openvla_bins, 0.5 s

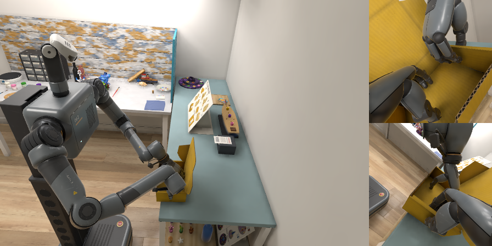R -70 371 1107, -7 86 51, -2 -51 86, 4, tips 17 38 122, 25 59 124, 6 60 123, -14 61 120. L -67 326 1225, -6 83 55, -96 -20 18, 61, tips 15 -8 123, 27 -85 125, 6 -85 124, -16 -87 121. Base. Camera 1838, 7 -83 -56

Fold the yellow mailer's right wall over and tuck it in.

127 136 134 115 128 128 1 126 119 133 129 134 131 128 131 129 128 128 129 128 128 128 128 128 128 162 128 128 128 128 128 128 128 128 128 128 128 128 128 128 128
